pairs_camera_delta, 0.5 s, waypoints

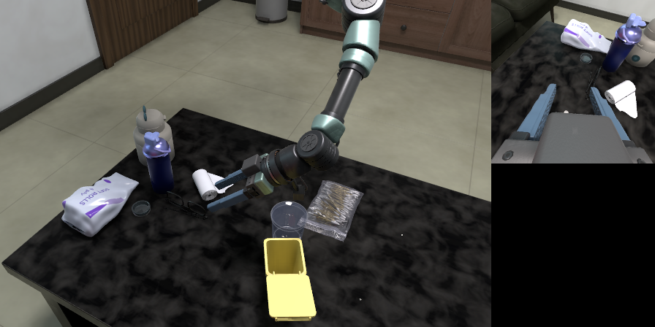R -59 67 826, -78 37 50, 17 -64 75, 56. Camera 735, 0 -75 -66

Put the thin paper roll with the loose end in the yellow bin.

position x=-16 y=-16 z=+70 rotation rx=-1.7 ry=+30.2 rz=+22.3
